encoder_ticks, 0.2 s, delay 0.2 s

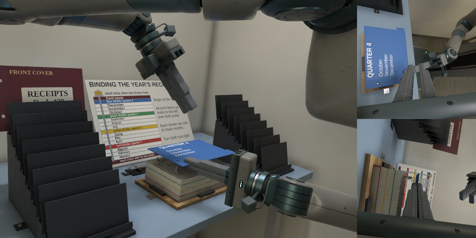R joints -17 5 -53 114 -86 -29 -17, 411 110 106, 92 38 1, -2 0 100, 1. L joints 82 47 -86 115 -62 75 -11, 441 112 250, -40 -46 -79, -85 -14 51, 14. Torso joints 744. Base. Camera -177 580 383, 80 -57 -21, -56 -82 10
1849,2109,1450,3345,1067,1721,1850,1,2977,2577,1073,3352,1347,2898,1925,14,744,0,0,2048

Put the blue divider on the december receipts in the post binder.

1847,2106,1452,3344,1076,1721,1841,0,2990,2565,1056,3426,1277,2882,1986,14,744,0,0,2048
